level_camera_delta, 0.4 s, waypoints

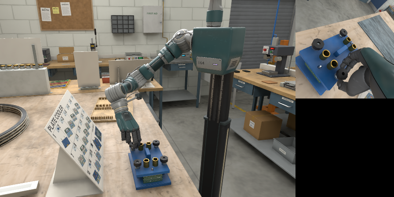R -68 456 766, -1 100 -1, 55 -1 -84, 26, tips 14 28 124, 24 70 125, 6 67 126, -10 40 64, -22 39 58. Base. Camera 545, 0 32 95, 100 0 0

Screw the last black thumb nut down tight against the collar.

R500500500500519500482t502518495i499491498m500491496r500500498l501501499 B500500500
